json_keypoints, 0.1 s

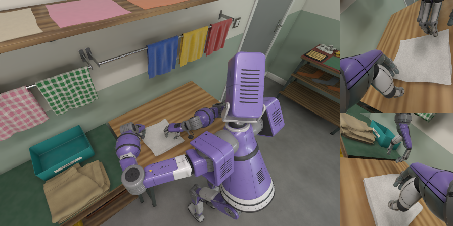R 374 140 122, 12 12 -99, 78 61 17, 39, tips 15 20 124, 21 74 126, 4 74 125, -13 75 122. L 487 299 122, -3 6 -100, -58 81 7, 39, tips 15 -20 124, 21 -74 126, 4 -74 125, -13 -75 122. Base. Camera -91 528 1052, 51 -41 -75, -61 -80 2
{"right": {"points": [359.4, 125.6, 240.6, 351.3, 121.7, 117.3, 397.3, 157.6, 127.3], "thumb": [14.9, 19.8, 124.0], "index": [21.1, 74.2, 125.8], "middle": [4.0, 73.9, 125.0], "ring": [-12.5, 74.6, 121.9]}, "left": {"points": [490.5, 291.5, 242.2, 469.9, 322.7, 124.4, 504.3, 274.9, 120.5], "thumb": [14.8, -20.0, 124.1], "index": [21.0, -73.7, 125.7], "middle": [3.8, -74.4, 125.2], "ring": [-12.8, -74.9, 122.0]}, "base": [0.0, 0.0, 0.000]}

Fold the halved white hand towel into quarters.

{"right": {"points": [359.0, 112.8, 235.0, 347.9, 108.2, 111.9, 398.5, 138.1, 120.6], "thumb": [15.0, 19.5, 123.9], "index": [21.1, 73.6, 125.9], "middle": [4.0, 75.0, 125.0], "ring": [-12.5, 74.7, 121.9]}, "left": {"points": [468.7, 286.5, 237.3, 446.7, 311.9, 118.5, 487.7, 269.9, 116.4], "thumb": [14.9, -19.5, 124.0], "index": [21.0, -73.8, 124.6], "middle": [3.7, -74.3, 125.2], "ring": [-12.8, -73.9, 122.0]}, "base": [0.0, -0.1, 0.000]}
